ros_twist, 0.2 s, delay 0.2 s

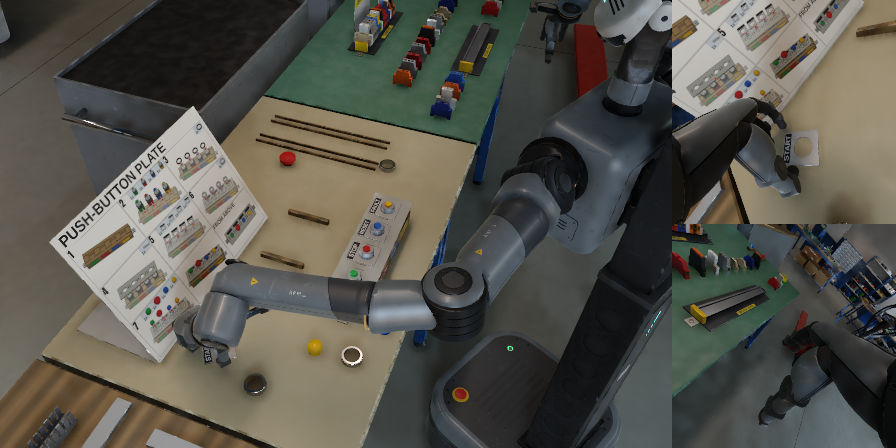R 441 -430 153, 0 0 -100, 58 -82 0, 96, tips 17 -13 122, 29 106 123, 6 107 125, -18 107 121. L 342 743 17, -1 0 -100, -100 -4 1, 39, tips 16 -8 116, 27 -84 117, 6 -44 75, -13 -40 66. Base. Camera -302 1004 991, 53 -47 -71, -67 -74 0

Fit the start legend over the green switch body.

right_twist: {linear: {x: 0.000, y: 0.000, z: 0.000}, angular: {x: 0.00, y: 0.00, z: 0.00}}
right_gripper: {position: 0.096}
right_thumb: {thumb_x: 0.000, thumb_y: 0.000, thumb_z: 0.000}
right_index: {index_x: 0.000, index_y: 0.000, index_z: 0.000}
right_middle: {middle_x: 0.000, middle_y: 0.000, middle_z: 0.000}
right_ring: {ring_x: 0.000, ring_y: 0.000, ring_z: 0.000}
left_twist: {linear: {x: -0.009, y: -0.019, z: 0.019}, angular: {x: -0.03, y: -0.01, z: 1.45}}
left_gripper: {position: 0.039}
left_thumb: {thumb_x: 0.000, thumb_y: 0.000, thumb_z: 0.000}
left_index: {index_x: 0.000, index_y: 0.000, index_z: 0.000}
left_middle: {middle_x: 0.000, middle_y: 0.000, middle_z: 0.000}
left_ring: {ring_x: 0.000, ring_y: 0.000, ring_z: 0.000}
cmd_vel: {linear: {x: 0.000, y: 0.000}, angular: {z: 0.00}}
